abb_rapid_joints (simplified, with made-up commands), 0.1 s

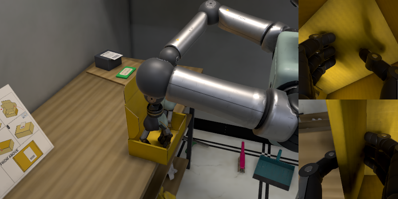R joints 103 25 -117 104 -71 6 79, 499 -139 27, 0 -7 -100, 4 100 -7, 28, tips 0 -13 145, 23 33 147, 0 33 147, -23 33 147. L joints 104 9 -120 95 -61 12 41, 503 15 20, -1 -2 -100, 70 71 -2, 37, tips 0 27 143, 23 -28 146, 0 -28 146, -23 -28 146. Torso joints 688. Base. Camera 201 864 799, 30 -79 -54, -94 -35 -2
T_ROB_R: MoveAbsJ [103.3,25.0,-116.9,104.0,-70.6,5.9,79.3], v10, fine, tool0;
T_ROB_R: g_MoveTo 27.7;
T_ROB_R: Set_thumb [0.0,-12.7,145.1];
T_ROB_R: Set_index [23.0,32.8,146.5];
T_ROB_R: Set_middle [0.0,32.7,146.9];
T_ROB_R: Set_ring [-23.0,32.9,147.0];
T_ROB_L: MoveAbsJ [104.4,8.7,-119.6,95.2,-60.6,12.2,41.3], v10, fine, tool0;
T_ROB_L: g_MoveTo 37.3;
T_ROB_L: Set_thumb [0.0,26.7,143.5];
T_ROB_L: Set_index [23.0,-28.0,146.1];
T_ROB_L: Set_middle [0.0,-28.2,146.2];
T_ROB_L: Set_ring [-23.0,-28.0,146.3];
Set_torso [687.7];
Set_base [0.0,0.0,0.0];

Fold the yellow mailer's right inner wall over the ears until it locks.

T_ROB_R: MoveAbsJ [103.4,25.0,-116.9,103.8,-70.7,6.0,79.1], v20, fine, tool0;
T_ROB_R: g_MoveTo 6.3;
T_ROB_R: Set_thumb [0.0,3.7,136.6];
T_ROB_R: Set_index [23.0,22.3,144.5];
T_ROB_R: Set_middle [0.0,21.2,144.4];
T_ROB_R: Set_ring [-23.0,21.4,144.5];
T_ROB_L: MoveAbsJ [103.5,8.5,-120.2,94.9,-60.2,11.9,40.8], v60, fine, tool0;
T_ROB_L: g_MoveTo 43.8;
T_ROB_L: Set_thumb [0.0,30.9,145.0];
T_ROB_L: Set_index [23.0,-29.7,146.9];
T_ROB_L: Set_middle [0.0,-29.6,146.9];
T_ROB_L: Set_ring [-23.0,-29.4,147.1];
Set_torso [686.8];
Set_base [0.0,0.1,0.0];
